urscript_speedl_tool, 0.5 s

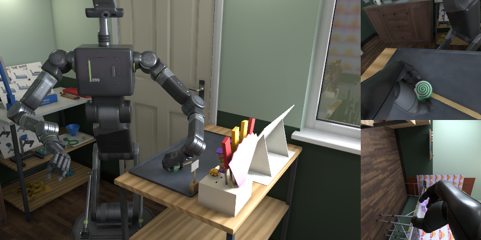R -468 656 1116, -15 67 -73, 93 -15 -33, 22, tips 15 21 125, 15 73 126, 6 43 74, -10 40 66, -21 39 60. L -23 770 1418, 3 88 47, 100 0 -6, 39, tips 15 -9 125, 15 -84 125, 6 -44 74, -9 -40 66, -22 -39 59. Base. Camera 789, 1 35 94, 100 -2 0

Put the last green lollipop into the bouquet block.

speedl(in_tool([0.000, 0.000, 0.000, 0.00, 0.00, 0.00]), a=5) # right
rq_move(198) # right
set_thumb([0.000, 0.000, 0.000]) # right
set_index([0.000, 0.000, 0.000]) # right
set_middle([0.000, 0.000, 0.000]) # right
set_ring([0.000, 0.000, 0.000]) # right
set_little([0.000, 0.000, 0.000]) # right
speedl(in_tool([0.000, 0.000, 0.000, 0.00, 0.00, 0.00]), a=5) # left
rq_move(170) # left
set_thumb([0.001, -0.008, 0.000]) # left
set_index([0.000, 0.015, 0.000]) # left
set_middle([0.000, 0.000, 0.000]) # left
set_ring([0.000, 0.000, 0.000]) # left
set_little([0.000, 0.000, 0.000]) # left
set_base([0.000, 0.000, 0.000])
